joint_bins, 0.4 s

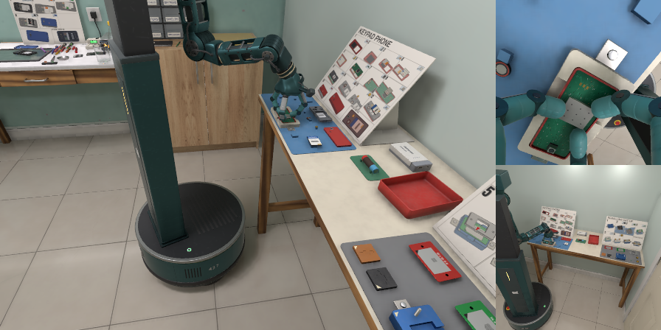R joints 56 -1 104 24 -72 141, 306 -265 13, -1 0 -100, -95 32 1, 31, tips 0 -24 137, 20 12 137, -21 12 136. Torso joints 749. Base. Camera -272 -1011 482, 40 70 -59, 87 -49 2

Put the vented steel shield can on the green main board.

126 127 131 125 129 134 27 128 128 128 128 127 128 128 128 128 128 128 128 128
